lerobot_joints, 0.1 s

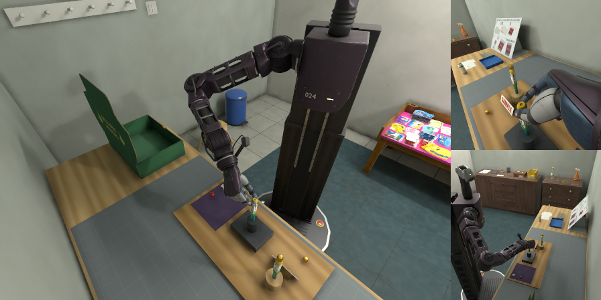R joints 51 59 -74 110 73 -24 51, 471 -87 189, -13 71 -70, 98 18 0, 4, tips 12 29 105, 13 53 105, 6 37 54, -9 35 48, -18 34 44. Torso joints 761. Base. Camera 864 35 727, -67 -36 -65, -45 89 -2
{"j1.pos": 50.6, "j2.pos": 59.3, "j3.pos": -73.6, "j4.pos": 109.9, "j5.pos": 73.0, "j6.pos": -23.9, "j7.pos": 50.7, "grip.pos": 4, "thumb_x.pos": 12.1, "thumb_y.pos": 28.8, "thumb_z.pos": 104.9, "index_x.pos": 12.7, "index_y.pos": 52.9, "index_z.pos": 105.3, "middle_x.pos": 5.7, "middle_y.pos": 37.1, "middle_z.pos": 54.4, "ring_x.pos": -8.7, "ring_y.pos": 35.4, "ring_z.pos": 48.4, "little_x.pos": -18.2, "little_y.pos": 34.4, "little_z.pos": 43.8, "t1.pos": 760.8, "forward.pos": 0.0, "left.pos": 0.0, "turn_left.pos": 0.0}

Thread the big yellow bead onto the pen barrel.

{"j1.pos": 50.0, "j2.pos": 59.0, "j3.pos": -73.8, "j4.pos": 109.4, "j5.pos": 73.0, "j6.pos": -23.3, "j7.pos": 50.1, "grip.pos": 1, "thumb_x.pos": 12.7, "thumb_y.pos": 37.1, "thumb_z.pos": 101.8, "index_x.pos": 13.8, "index_y.pos": 43.9, "index_z.pos": 103.0, "middle_x.pos": 5.7, "middle_y.pos": 37.1, "middle_z.pos": 54.3, "ring_x.pos": -8.8, "ring_y.pos": 35.5, "ring_z.pos": 48.3, "little_x.pos": -17.8, "little_y.pos": 34.5, "little_z.pos": 43.6, "t1.pos": 760.8, "forward.pos": 0.0, "left.pos": 0.0, "turn_left.pos": 0.0}
